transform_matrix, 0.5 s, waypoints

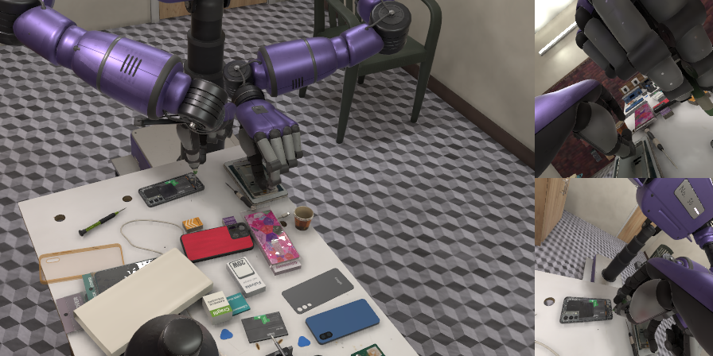R 631 -316 109, -9 5 -99, -88 46 10, 0, tips 28 71 217, 42 92 220, 10 90 219, -18 75 98, -39 73 89. L 764 -168 59, 62 -6 -78, -78 7 -62, 12, tips 29 -54 196, 30 -110 198, 11 -76 130, -17 -70 116, -37 -69 104. Camera 1810 -852 1126, -65 42 -64, 48 87 8
right matrix: -0.460 -0.884 -0.086 0.631 -0.888 0.457 0.053 -0.316 -0.008 0.101 -0.995 0.109; gripper: 0.000; thumb: 0.028 0.071 0.217; index: 0.042 0.092 0.220; middle: 0.010 0.090 0.219; ring: -0.018 0.075 0.098; little: -0.039 0.073 0.089
left matrix: -0.094 -0.781 0.618 0.764 -0.996 0.074 -0.058 -0.168 -0.001 -0.620 -0.784 0.059; gripper: 0.012; thumb: 0.029 -0.054 0.196; index: 0.030 -0.110 0.198; middle: 0.011 -0.076 0.130; ring: -0.017 -0.070 0.116; little: -0.037 -0.069 0.104

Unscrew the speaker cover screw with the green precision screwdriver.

right matrix: -0.979 -0.205 0.006 0.626 -0.203 0.973 0.114 -0.316 -0.029 0.110 -0.993 0.114; thumb: 0.028 0.080 0.214; index: 0.040 0.086 0.217; middle: 0.010 0.086 0.217; ring: -0.018 0.075 0.097; little: -0.038 0.073 0.089
left index: 0.030 -0.109 0.198; ring: -0.017 -0.071 0.116; little: -0.037 -0.068 0.103
